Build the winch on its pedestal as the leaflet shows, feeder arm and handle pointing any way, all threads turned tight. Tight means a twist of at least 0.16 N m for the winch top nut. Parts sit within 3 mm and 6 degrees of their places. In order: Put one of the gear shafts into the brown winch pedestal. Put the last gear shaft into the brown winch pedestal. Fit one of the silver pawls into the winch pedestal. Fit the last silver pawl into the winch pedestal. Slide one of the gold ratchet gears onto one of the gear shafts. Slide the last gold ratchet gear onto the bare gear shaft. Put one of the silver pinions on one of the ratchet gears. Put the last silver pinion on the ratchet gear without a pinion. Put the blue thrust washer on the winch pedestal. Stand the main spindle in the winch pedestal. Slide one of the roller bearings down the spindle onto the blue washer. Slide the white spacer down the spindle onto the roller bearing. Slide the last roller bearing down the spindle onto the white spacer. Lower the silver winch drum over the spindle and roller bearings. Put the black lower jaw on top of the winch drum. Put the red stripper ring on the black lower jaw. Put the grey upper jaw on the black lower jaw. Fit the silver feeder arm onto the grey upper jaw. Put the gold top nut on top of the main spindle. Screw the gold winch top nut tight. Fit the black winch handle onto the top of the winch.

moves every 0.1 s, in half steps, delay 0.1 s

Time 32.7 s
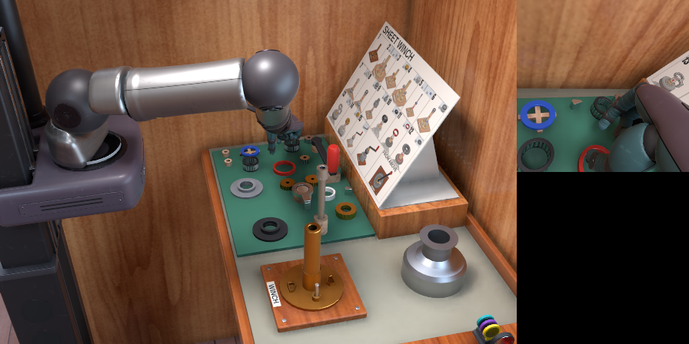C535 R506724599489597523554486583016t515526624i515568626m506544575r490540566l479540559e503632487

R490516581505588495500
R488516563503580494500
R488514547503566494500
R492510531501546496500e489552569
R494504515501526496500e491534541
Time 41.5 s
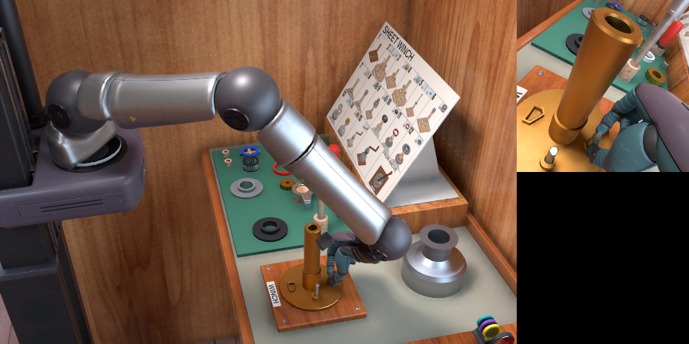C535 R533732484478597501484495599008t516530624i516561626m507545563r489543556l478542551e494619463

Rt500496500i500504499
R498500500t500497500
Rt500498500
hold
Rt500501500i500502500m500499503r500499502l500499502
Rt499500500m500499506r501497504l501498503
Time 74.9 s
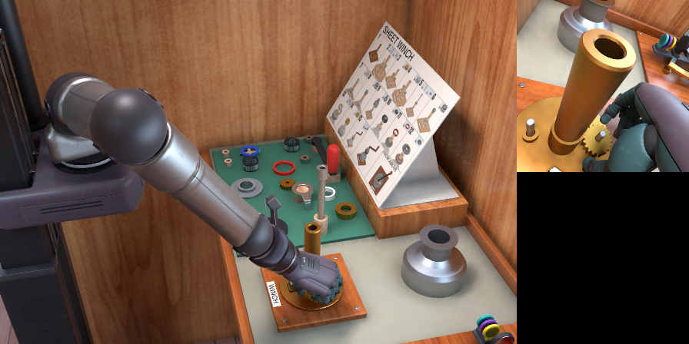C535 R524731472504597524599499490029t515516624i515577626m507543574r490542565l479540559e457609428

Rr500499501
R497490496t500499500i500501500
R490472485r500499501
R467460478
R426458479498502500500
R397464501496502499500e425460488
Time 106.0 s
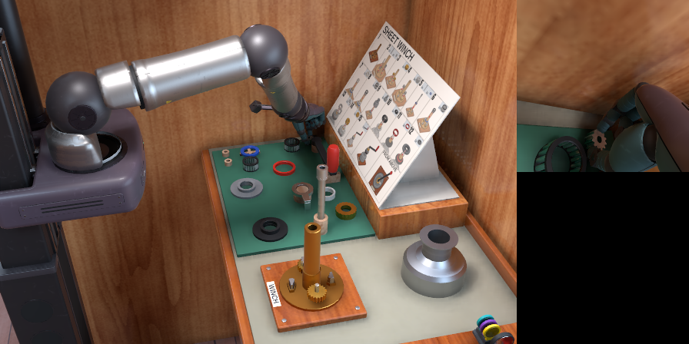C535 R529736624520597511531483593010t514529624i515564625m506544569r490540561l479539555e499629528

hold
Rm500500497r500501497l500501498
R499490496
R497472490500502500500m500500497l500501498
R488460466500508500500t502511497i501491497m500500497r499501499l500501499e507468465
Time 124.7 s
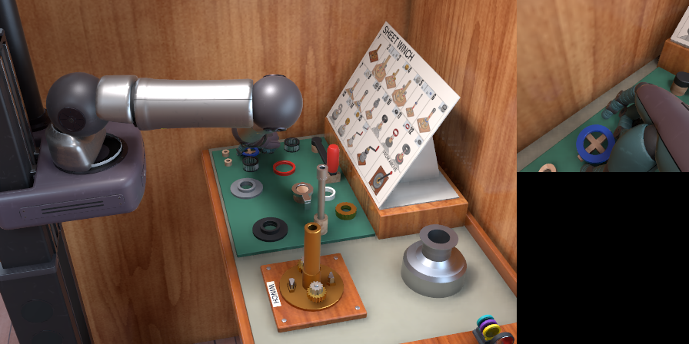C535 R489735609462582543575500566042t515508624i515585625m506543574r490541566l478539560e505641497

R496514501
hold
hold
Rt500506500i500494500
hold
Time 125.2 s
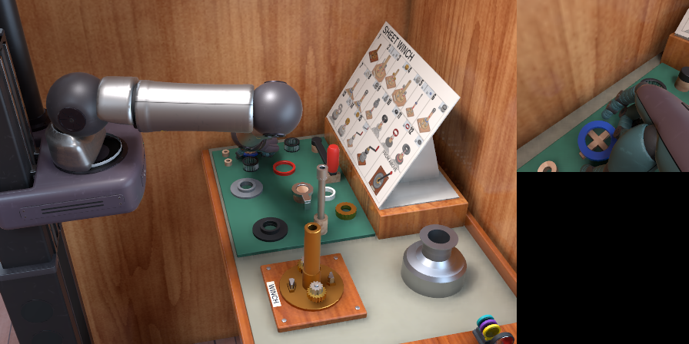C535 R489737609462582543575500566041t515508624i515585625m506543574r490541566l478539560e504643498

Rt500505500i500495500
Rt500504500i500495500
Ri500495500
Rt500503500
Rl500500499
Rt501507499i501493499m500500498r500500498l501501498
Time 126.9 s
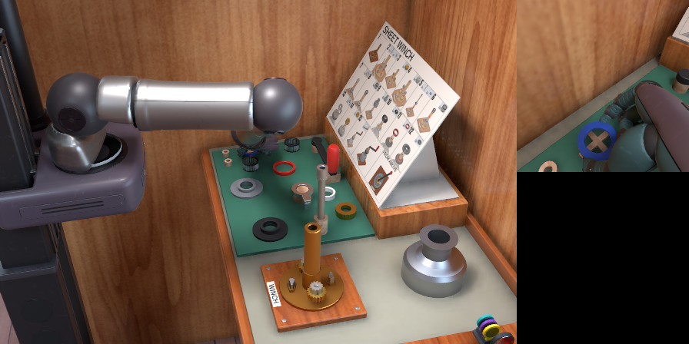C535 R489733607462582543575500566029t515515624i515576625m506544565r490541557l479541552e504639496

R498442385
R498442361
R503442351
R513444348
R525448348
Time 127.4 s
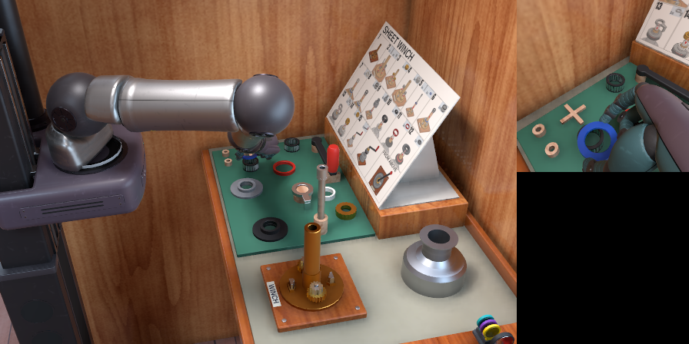C535 R490720579463582543575500566030t515515624i515576625m506545563r490542556l478542552e497625468

R535450349
R539452350
R543454350
R543454350
R545454350e395446422
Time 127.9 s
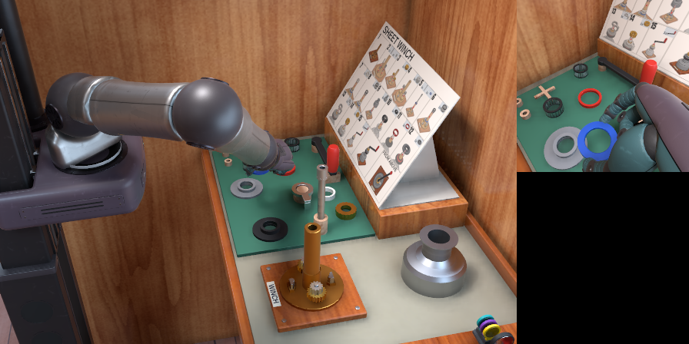C535 R498710547463582543575500566030t515515624i515576625m506545563r490542556l478542552e476613441

R543452352e399452437
R545452352e406456450
R543454352
R543454352
R545452352
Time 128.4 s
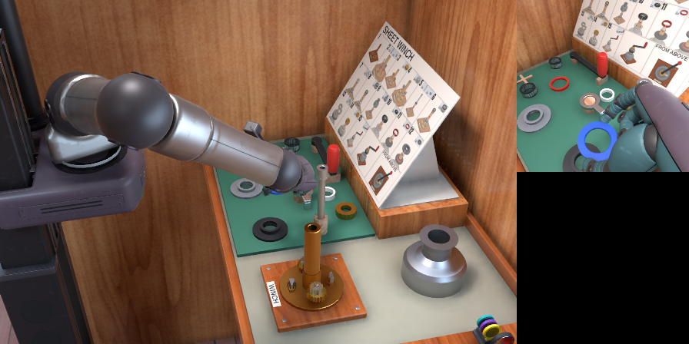C535 R508700514462582543575500566030t515515624i515576625m506545563r490542556l478542552e455604430

R547452353
R548458359
R553468372
R549486399
R537508434
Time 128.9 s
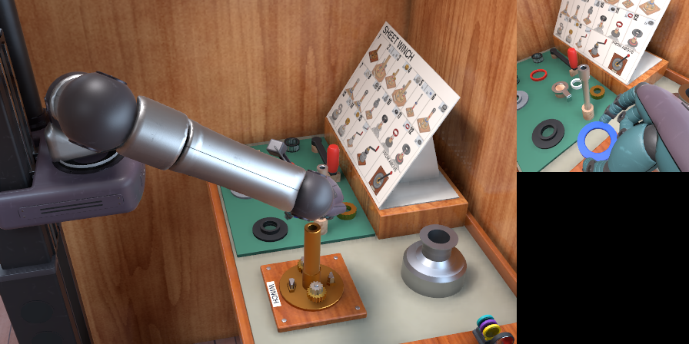C535 R518692487462582543575500566030t515515624i515576625m506545563r490542556l478542552e448602427

R520518466
hold
R500506498
hold
hold
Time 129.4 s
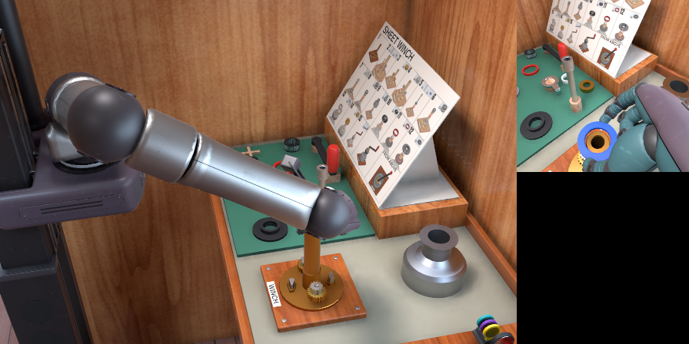C535 R522695481462582543575500566030t515515624i515576625m506545563r490542556l478542552e450606426

hold
hold
hold
R498500504
R497500506
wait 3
R498500502
R500504502
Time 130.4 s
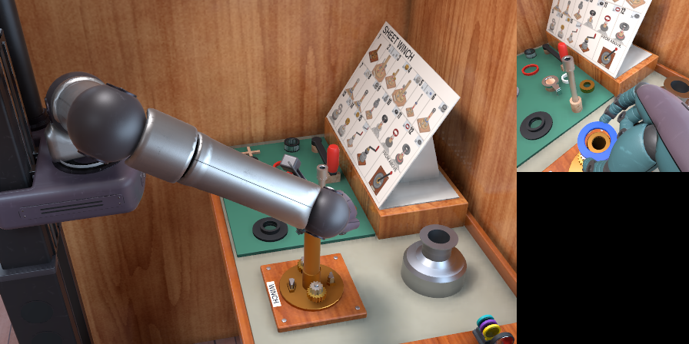C535 R522695481462582543575500566030t515515624i515576625m506545563r490542556l478542552e450606426

R500508502
R498514502
R498522502
R498530502
R498546502
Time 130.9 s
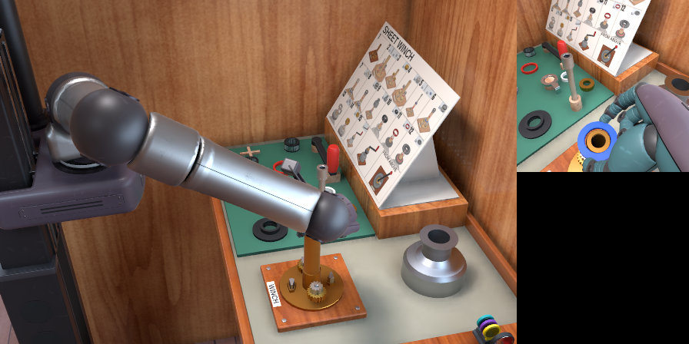C535 R522698481462582543575500566030t515515624i515576625m506545563r490542556l478542552e452609426

R498560502
R498570500
R498572500
R498572502
R498570502
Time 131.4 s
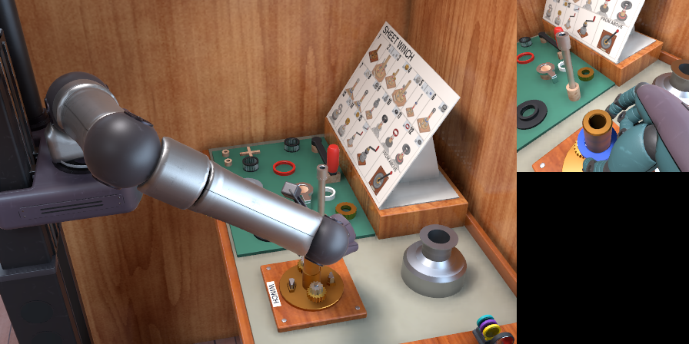C535 R522712481462582543575500566030t515515624i515576625m506545563r490542556l478542552e455619424

R498560502
R498546502
R498532500
R498520502
R498510502
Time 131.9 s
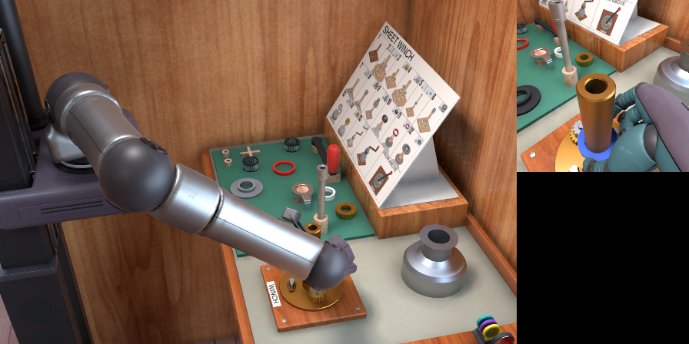C535 R522723481462582543575500566030t515515624i515576625m506545563r490542556l478542552e458626424

R498504502
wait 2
Rt501510499i501491499r500501499
Rt500503500i500497500r500501500
Rt500499500i500501500r500499500
Rt500497500i500503500r500499500
Rt500495500i500505500
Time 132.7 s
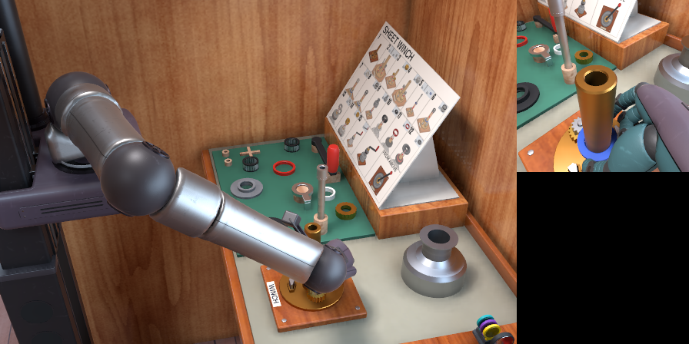C535 R522724481462582543575500566032t515514624i515578626m506545563r490542556l478542552e458627424

Rt500494500i500507500m500499505r500500503l500499501
Rt500497500i500505500m500500506r500499504l501497503
Ri500502500m500500506r500499507l501498505
Rt500501500m500500506l500499503
Rm500499505r500500504l500500502
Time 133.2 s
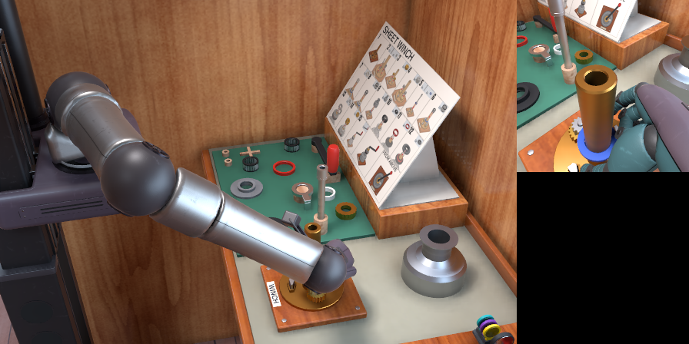C535 R522724481462582543575500566040t515509624i515584626m506544570r490540563l478539556e458627424

Rl500500502
Rr500500502
Rl501500502
Rl501500502
hold
R505492493l500500501
R517480480
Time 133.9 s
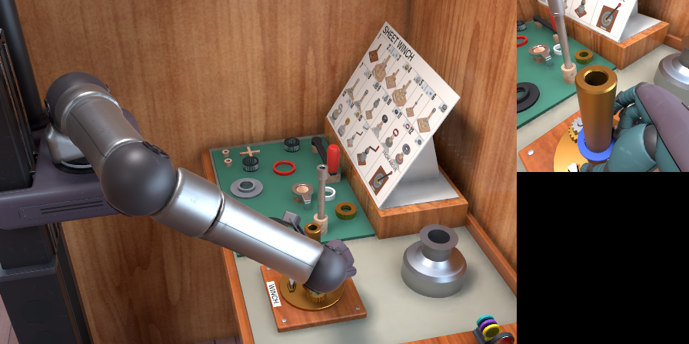C535 R523724481462582543575500566039t515510624i515584626m506543574r490540566l479539559e458627424

R537464478496502498500t500511500i500489500
R558454489489504491500t500504500i500497500
R568442523482506484500t500502500i500498500
R566432565473510478500t500503500i500495500
R546422601469512476500t500503500i500495500
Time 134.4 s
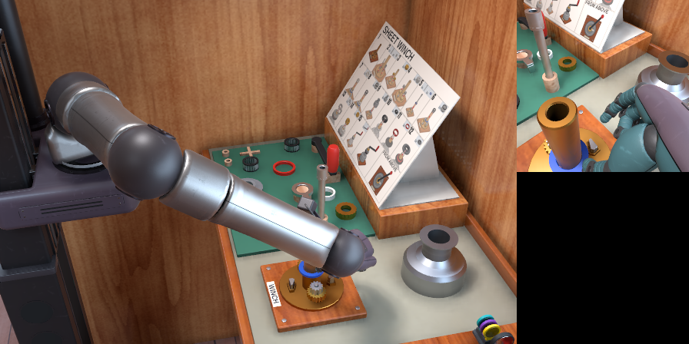C535 R535715482470588537577500563030t515515625i515578626m506543574r490540566l478539560e462618428

R516416625469512476500t500504500i500495500
R489414636469510476500i500497499
R474416640471510476500t500506499i500492499m500500499r500500499l500500499
R468424637469510476500t500502500i500498500m500500501r500499500l501500500
R465434631469512478500i500502500
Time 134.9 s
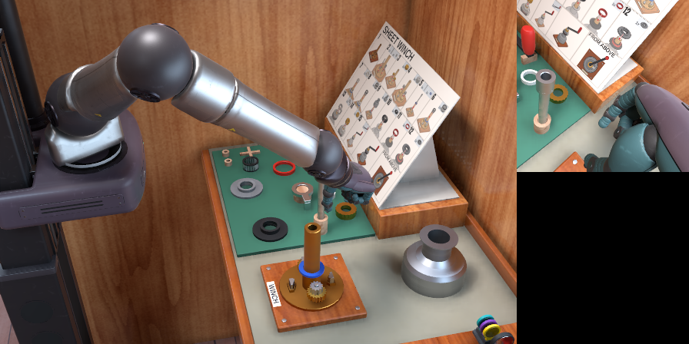C535 R535697509488598516582501557020t515522624i515569625m506543573r490540565l479539559e465587449

R468448611470510480500r500500501
R475460586476508483500
R483472552483506488500
R491484525
hold
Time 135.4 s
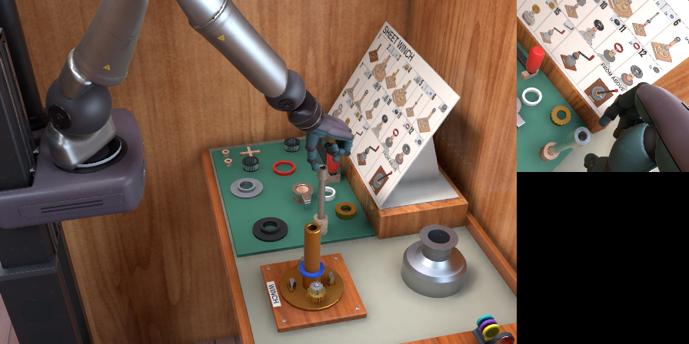C535 R531690526500600500586500552023t515520625i515573625m506543574r490540566l479539560e464568480

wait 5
R498500498
hold
hold
R498498498
hold
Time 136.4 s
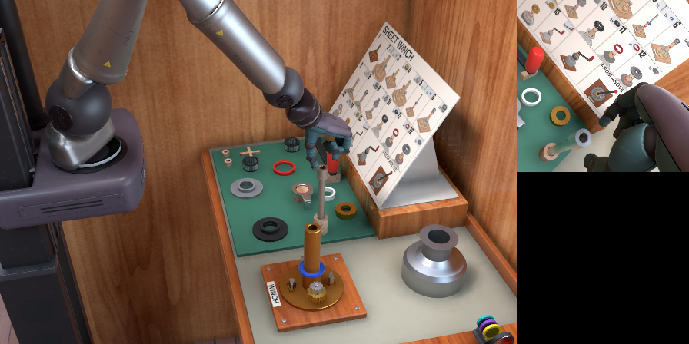C535 R531690526500600500586500552023t515520625i515573625m506543574r490540566l479539560e464568481

hold
R496512503
R493526509
R493534511
R493532509
R493528507
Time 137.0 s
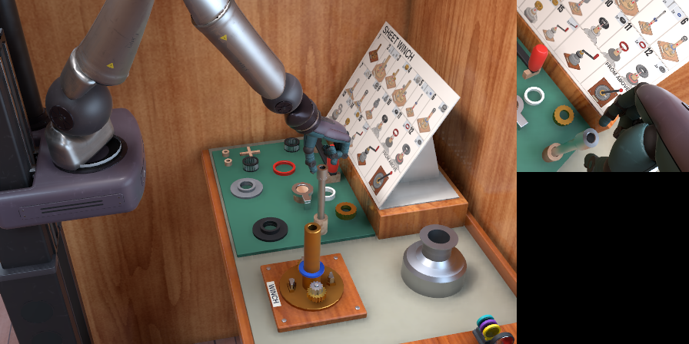C535 R530694527500600500586500552023t515520625i515573625m506543574r490540566l479539560e467570482

R494522503
R496514501
hold
R498502500
Rt500506500i499496500
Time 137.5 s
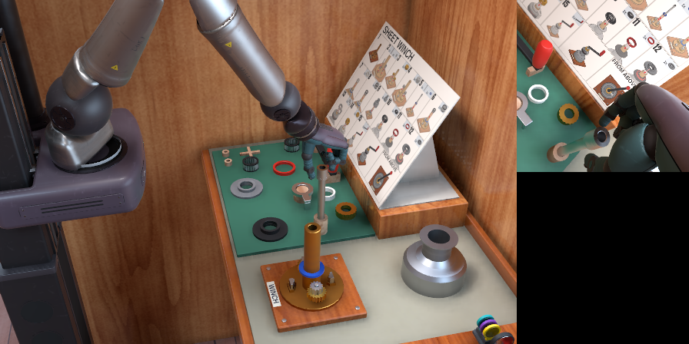C535 R530698528500600500586500552023t515520625i515573625m506543574r490540566l479539560e470572482

hold
Rt500506500i500496500
Rt500505500i500496500
Rt500505500i500496500
Rt500505500i500496500
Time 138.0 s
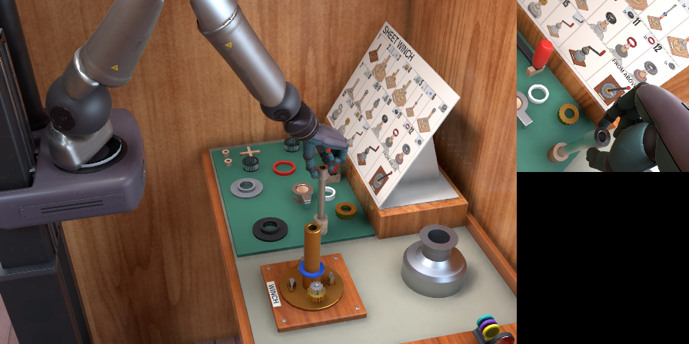C535 R530698528500600500586500552011t515529625i515567625m506543574r490540566l479539560e470572482

Rt500505500i500495500
Rt500503499i500497499
Rt501511496i502489497m500500498r500500498l500500498
Rt502519493i503482494m500500497r500500497l500500497
Rt502521492i503480493m500500497r500500497
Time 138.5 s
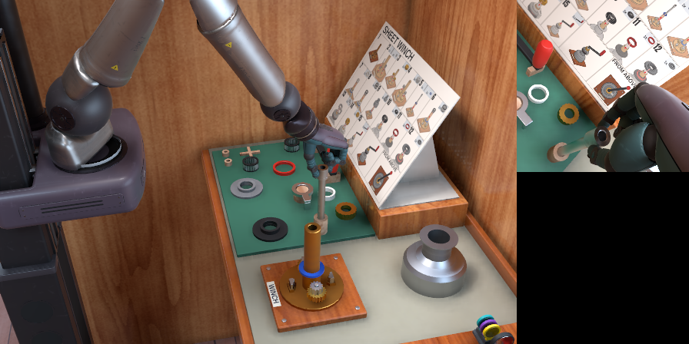C535 R530698528500600500586500552007t515532624i515565625m506543573r490540565l479539558e470572482

Ri503480493m500500497r500500497l501500497
Rt502520493m500500497r500500497
Rm500500497r500500497l501501498
Rm500500497r500500497l500500498
hold
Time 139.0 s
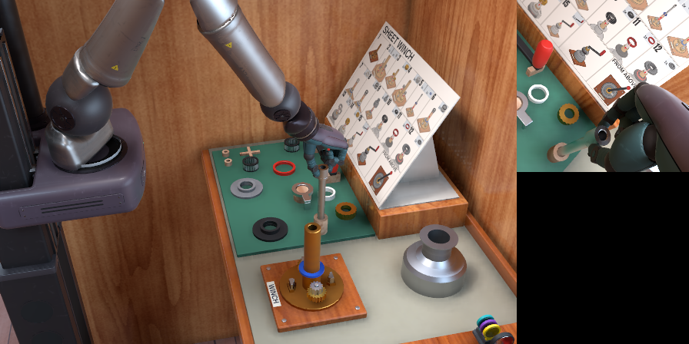C535 R530698528500600500586500552007t515533624i515565625m507543568r490540560l479539554e470572482

Rm500500497r500501497l500500498
R498486500
R498466500m500500497l500501499
R498444500
R498426498m500501498r499501499l500501499
R497416494
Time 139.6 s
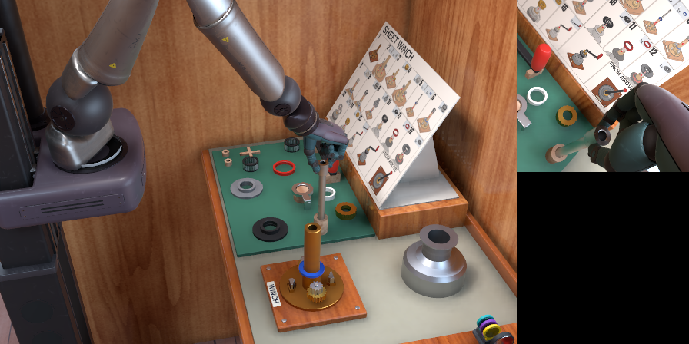C535 R530692528500600500586500552007t515533624i515565625m507543564r490541557l479540552e464567483

R496414487500502500500
R495416477500506500500i504479493m500501500r500502499l500501499
R493416463500510500500
R488414448500512500500
R484412432500516500500
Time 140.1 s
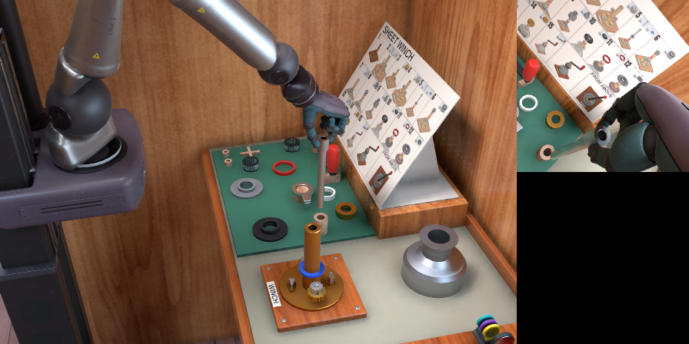C535 R529674524500600500588500548007t515532624i517565625m507545563r490543556l478542551e447559483

R481410415500520500500
R480410401500524500500
R479416395500524500500
R480428391500524500500
R481454395500522500500
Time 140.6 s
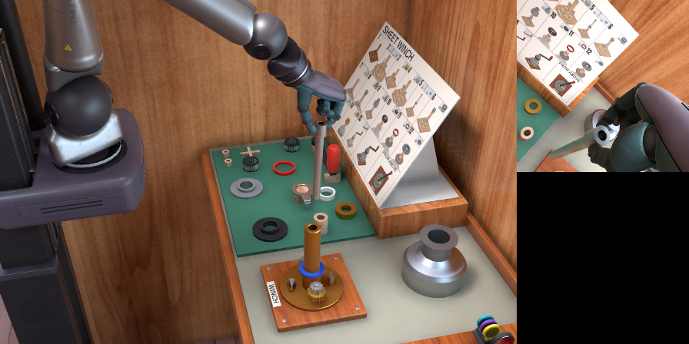C535 R525656504500600500594500534008t515532624i517565625m507545563r490543556l478542551e427553486

R482488403500520500500
R484508417502516500500
R487508430500512500500
R489500446500510500500
R491496463t504520493
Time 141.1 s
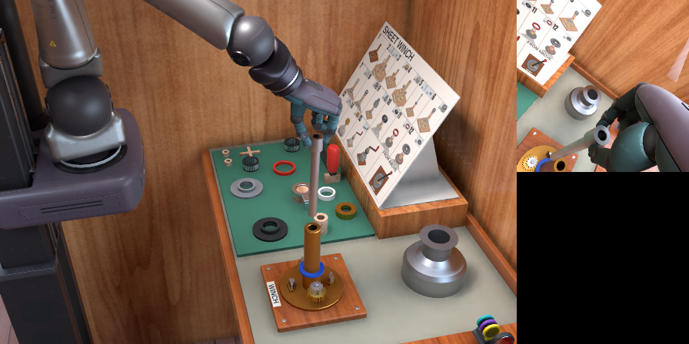C535 R522654486500600500598500522008t515532624i517565625m507545563r490543556l478542551e423553486

R493498477
R496500487
R497502494
hold
hold
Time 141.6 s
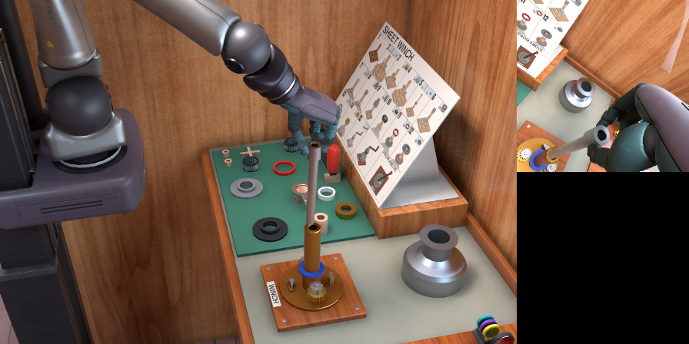C535 R521654482500600500598500520008t516532624i517565625m507545563r490543556l478542551e423553486

hold
R500498500
hold
R502500498
R502500498
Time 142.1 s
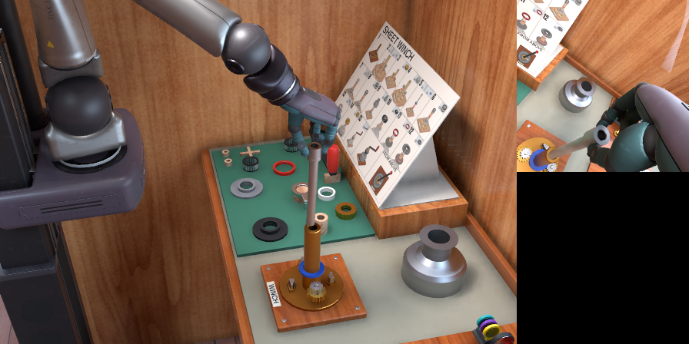C535 R522654482500600500598500520008t516532624i517565625m507545563r490543556l478542551e423553485

R502502498
hold
R500502500
R500504500
R500508500
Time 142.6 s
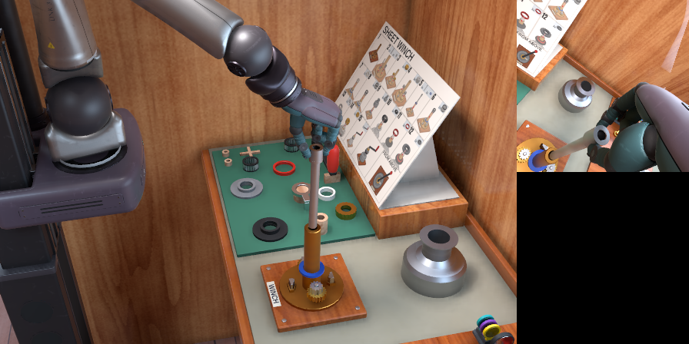C535 R522655481500600500598500520008t516532624i517565625m507545563r490543556l478542551e424553484

R498508500
R498508500
R498506500
R498504500
hold
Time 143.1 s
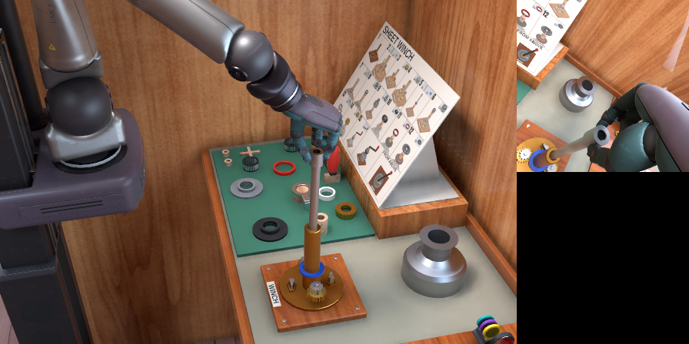C535 R523657481500600500598500520008t516532624i517565625m507545563r490543556l478542551e425554482

hold
hold
R494510499500500498500
R492524499
R490534499501500496500
R492540499
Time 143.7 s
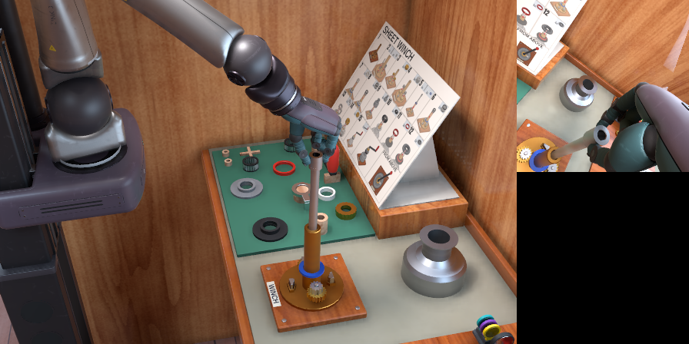C535 R522660481501600500598499520008t516532624i517565625m507545563r490543556l478542551e426555479

R494556499
R496572499
R498586500t504520493
R498592500
R498592500
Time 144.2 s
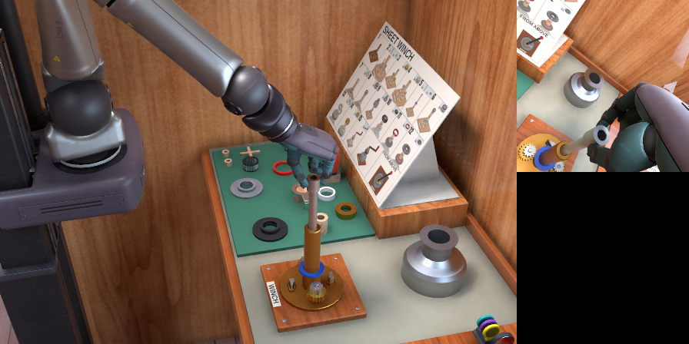C535 R521675481502600500598498520008t517532624i517565625m507545563r490543556l478542551e435560467

R498588502
R498570502
R498550502
R496532499
R496520499t501520493
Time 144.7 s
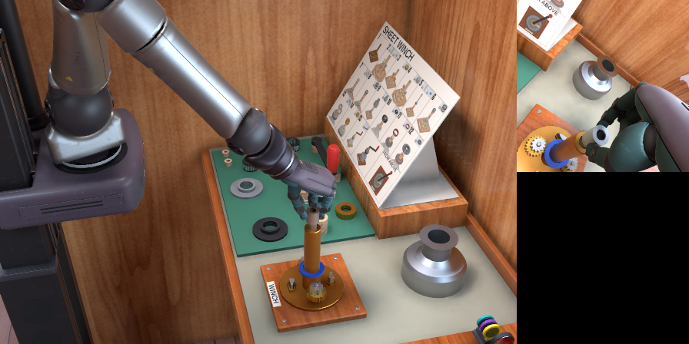C535 R521691481502600500598498520008t518532624i517564625m507545563r490543556l478542551e445569455

R496510499
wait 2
R498500502t500515496i501485495
Rt500505499i500495499
Rt500499500i500501500
Rt501497500i501503500
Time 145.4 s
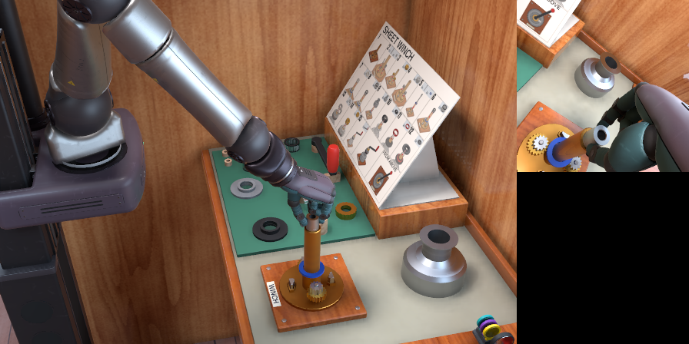C535 R521693481502600500598498520009t517531625i516565625m507545563r490543556l478542551e446570454

Rt501495500i501505500
Rt499493500i500505500m500499505r500498503l500499504
Rt498495500i499502500m500500506r500497504l500499503
Rt498497500m500500506r500499505l501498505
Rt498499500i499499500m500500506r500499503l500500503
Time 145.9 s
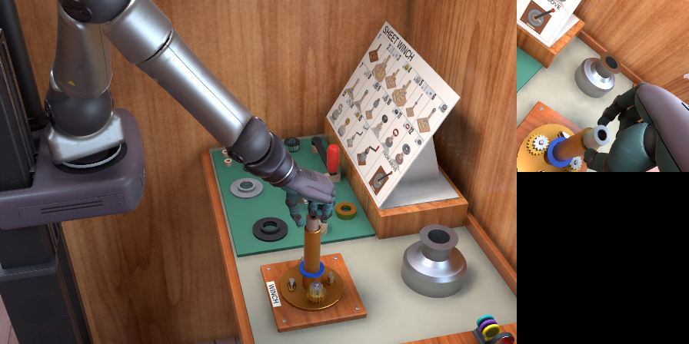C535 R521694481502600500598498520019t517524624i516571625m507545568r490541559l478541554e446571454

Rl500501503
Rm499499503r500500502l500500502
Rr500500502
Rm500500501r500500502
Rm500500501r500500502l501500501
Rr500500502
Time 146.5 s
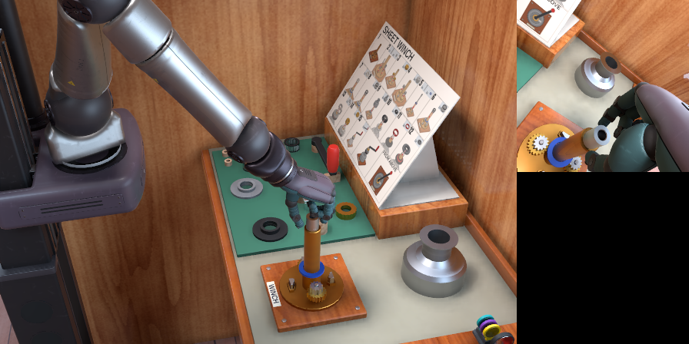C535 R521694481502600500598498520018t515523625i515570625m506544574r490540564l478540558e446571454

R498488502r500500502
R498466504l500499501
R491464525504494501500t500489500i500511500
R482484560510486501500
R472514595516478504500
R467536621519472506500
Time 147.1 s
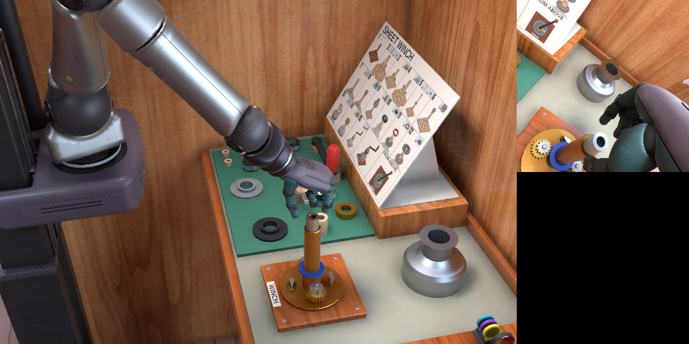C535 R520690487502600503597498524032t515514625i515580626m506544574r490540566l478539559e444569455

R465546635521468509500
R464550639521468509500
R462552640521468509500
R462552640521468511500
R462554642519468512500
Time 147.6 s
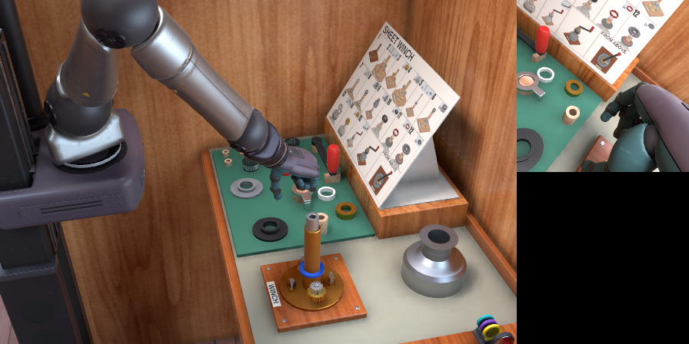C535 R512700517493598518589498546035t515513625i515581625m506544574r490540566l478539559e461583449

R462554640519468512500
R462552642519468512500
R462552640518468514500
R464552641518466514500
R464554641516468516500
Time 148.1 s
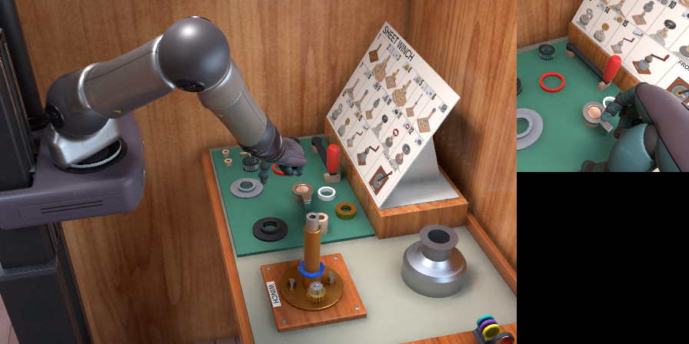C535 R504711548477593527575499566035t515513625i515581625m506544574r490540566l478539559e483602457

R464554643516468516500
R464552643514468518500
R465550637512470518500
R466546627512472516500
R471540605510476513500
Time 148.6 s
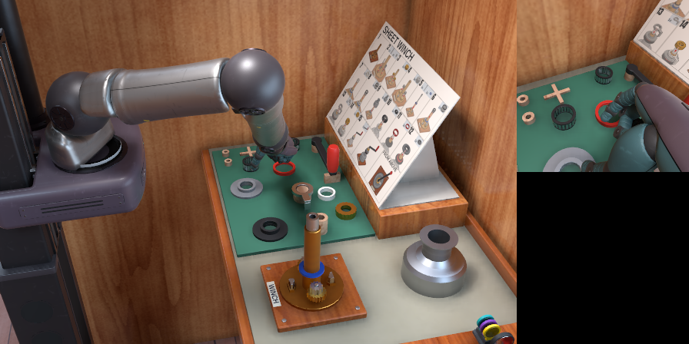C535 R496723579458586529557500582035t515513625i515581625m506544574r490540566l478539559e500621478

R478530580507482511500
R486518551505488507500
hold
hold
hold
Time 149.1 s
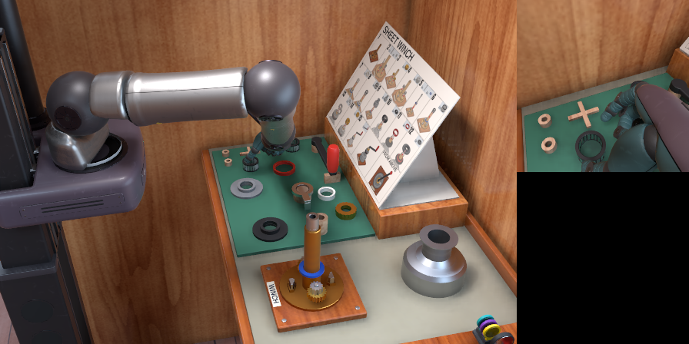C535 R492728592450582527548500588035t515513625i515581625m506544574r490540566l478539559e503629487

hold
hold
R494512501
R490526503
R487532504
